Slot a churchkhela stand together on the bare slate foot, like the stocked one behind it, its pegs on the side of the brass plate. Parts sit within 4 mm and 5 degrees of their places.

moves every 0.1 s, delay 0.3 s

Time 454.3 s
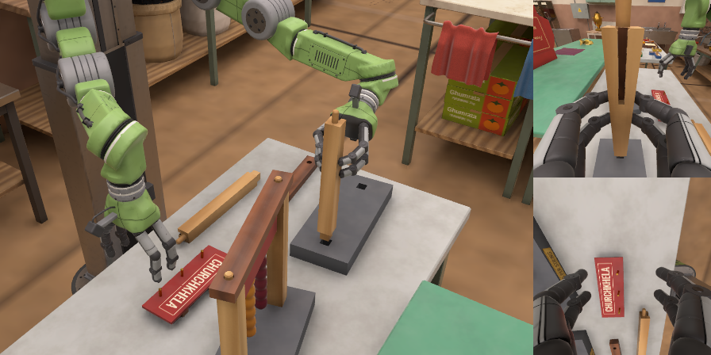C535 R441682446501600500417500556096t518444646i518556647m482556647r482444647e410627516 L531658485456532416412500547023t519518646i518479646m482479646r482519646e500621586

L499504502
L499504502
L500505501
L500505501
L499505502
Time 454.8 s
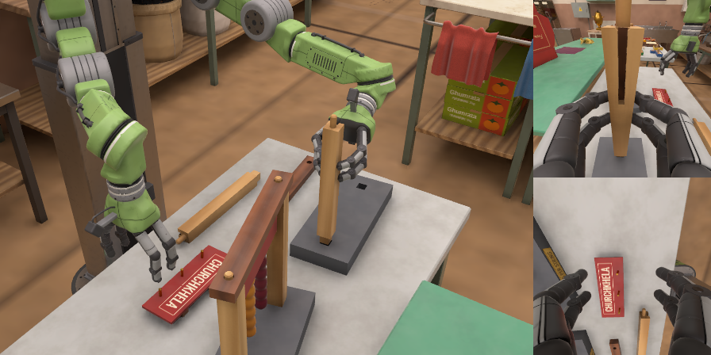C535 R441682446501600500417500556096t518444646i518556647m482556647r482444647e410627516 L530661485457532416411501546023t519518646i518479646m482479646r482519646e499623586

L499505502
L499505502
L499504501
L500504501
L500504501
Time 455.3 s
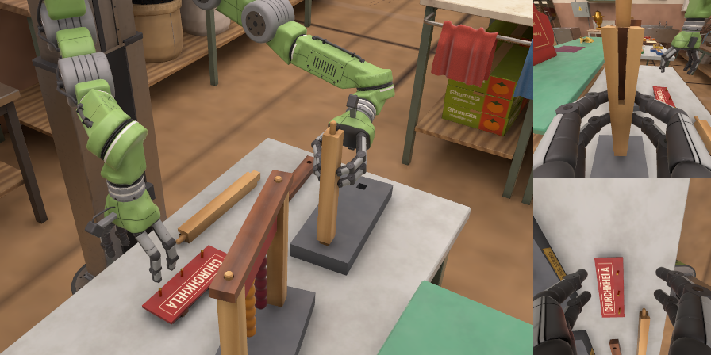C535 R441682446501600500417500556096t518444646i518556647m482556647r482444647e410627516 L530664485456532416411501546023t518518646i518479646m482479646r482519646e500623586

L499504502
L499502502t500470484r500459474
hold
hold
hold
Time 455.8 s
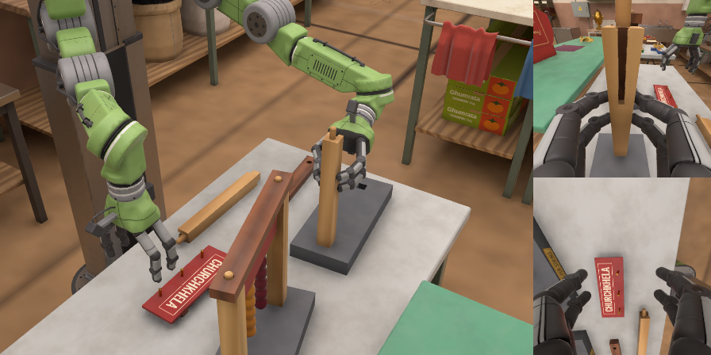C535 R441682446501600500417500556096t518444646i518556647m482556647r482444647e410627516 L530666485457532416411501546023t519518646i518479646m482479646r482519646e500623585

Lt500479491i500531486m500531486r500471486
L500500502t500495498i500508498m500508498r500492498
L500500503t500501500i500499500m500499500r500501500
Lt500501500i500499500m500499500r500501500
L500500503t500501500i500499500m500499500r500501500
L500499504t500502500i500499500m500499500r500501500
L503496509t500507500i500494500m500494500r500507500
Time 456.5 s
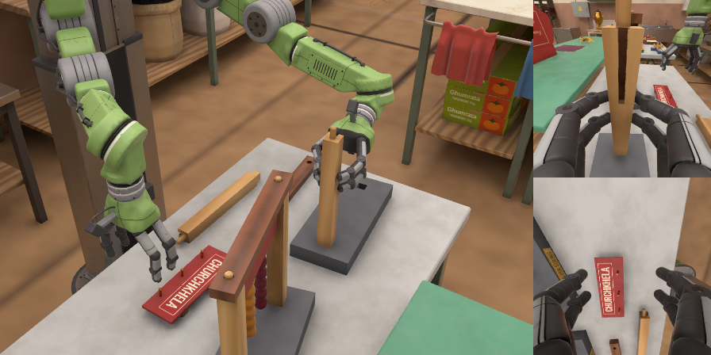C535 R441682446501600500417500556096t518444646i518556647m482556647r482444647e410627516 L531666486457532416411501546026t519520646i518478647m482478646r482520646e501623585

L507493517t500514500i500487500m500487500r500515500
L511488527501500499500t500511500i500490500m500489500r500512500
L512487534504500498500m500494500
L502489534510501493500r500502500
L488493531517501489500
